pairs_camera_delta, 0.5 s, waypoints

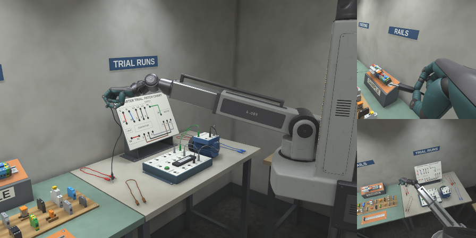R -316 -51 1262, -51 85 -13, -86 -49 15, 0, tips 16 40 104, 21 51 102, 7 33 76, -8 30 68, -18 31 61. Base. Camera 667, -1 -97 -26

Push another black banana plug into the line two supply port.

position x=+1 y=-1 z=+1 rotation rx=+0.0 ry=-0.2 rz=-0.1 thumb thumb_x=+2 thumb_y=+3 thumb_z=-1 index index_x=+0 index_y=-3 index_z=-2 middle middle_x=+0 middle_y=+0 middle_z=+0 ring ring_x=+0 ring_y=+0 ring_z=-1 little little_x=+1 little_y=+0 little_z=+0 | base forward=+0 left=+0 turn_left=+0.0
